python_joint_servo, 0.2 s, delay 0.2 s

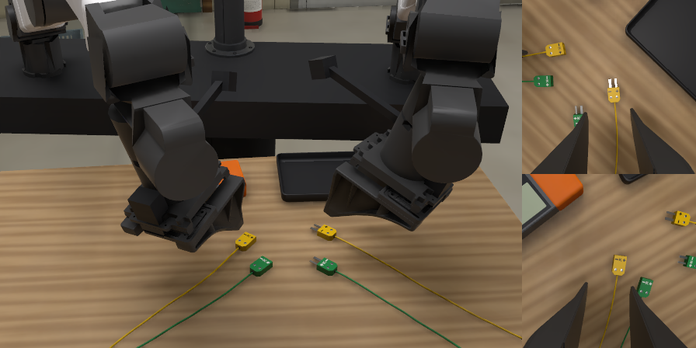R joints 31 68 30 82 75 60, 438 26 52, -14 22 -96, 48 87 13, 44. L joints 8 36 87 61 74 61, 418 165 65, -12 -27 -96, -81 58 -6, 44. Camera 1001 91 483, -83 -3 -55, -4 100 0
right.servo_j([0.548, 1.192, 0.531, 1.426, 1.302, 1.039])
right.gripper.move(0.044)
left.servo_j([0.137, 0.627, 1.523, 1.073, 1.288, 1.065])
left.gripper.move(0.044)

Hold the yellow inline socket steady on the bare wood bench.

right.servo_j([0.548, 1.192, 0.524, 1.424, 1.302, 1.041])
right.gripper.move(0.040)
left.servo_j([0.137, 0.628, 1.526, 1.063, 1.287, 1.066])
left.gripper.move(0.040)
